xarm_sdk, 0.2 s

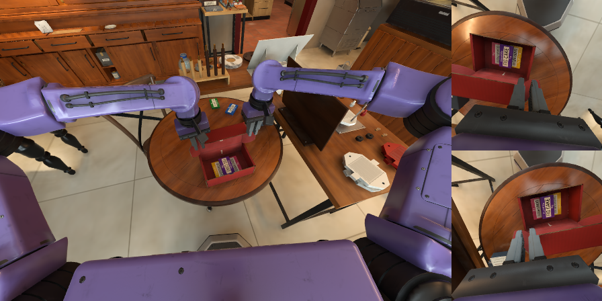R 505 -132 231, -1 5 -100, -25 97 5, 14. L 453 68 231, 2 -5 -100, -25 97 -5, 14. Base. Head -4 55. Camera 121 -5 659, 57 -4 -82, -7 -100 0
right.set_servo_cartesian([504.7, -132.2, 231.0, 176.9, 0.0, -165.5])
right.set_gripper_position(125)
left.set_servo_cartesian([453.0, 67.8, 231.0, -177.0, 0.3, -165.6])
left.set_gripper_position(124)
base.move(0.0, 0.0, 0.0)
head.move(-4.0, 55.0)

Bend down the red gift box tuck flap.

right.set_servo_cartesian([528.2, -181.5, 224.9, 177.7, -3.9, -165.0])
right.set_gripper_position(124)
left.set_servo_cartesian([449.8, 122.2, 225.9, -177.8, -3.7, -165.6])
head.move(-4.1, 54.9)
